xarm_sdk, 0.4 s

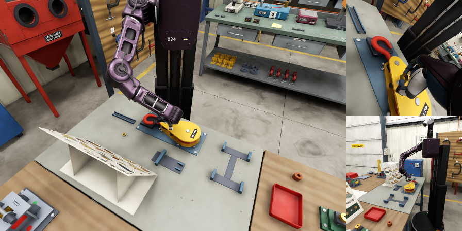R 302 -37 94, 0 0 -100, -100 1 0, 8, tips 16 24 91, 15 52 91, 5 38 54, -9 35 48, -18 35 44. Base. Camera 918 -58 787, -70 4 -71, 4 100 2
arm.set_servo_cartesian([302.2, -37.4, 93.8, 179.8, 0.1, -90.9])
arm.set_gripper_position(84)
arm.move_thumb(15.7, 24.1, 90.6)
arm.move_index(15.3, 51.6, 91.1)
arm.move_middle(5.3, 37.7, 54.2)
arm.move_ring(-8.5, 35.1, 48.2)
arm.move_little(-18.2, 34.7, 43.9)
base.move(0.0, 0.0, 0.0)

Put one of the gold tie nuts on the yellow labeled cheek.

arm.set_servo_cartesian([301.1, -31.6, 82.8, 179.7, 0.1, -90.3])
arm.set_gripper_position(0)
arm.move_thumb(15.0, 27.6, 89.1)
arm.move_index(15.9, 47.2, 89.3)
arm.move_ring(-8.6, 35.3, 47.9)
arm.move_little(-17.8, 34.3, 43.9)
base.move(0.1, -0.1, 0.0)
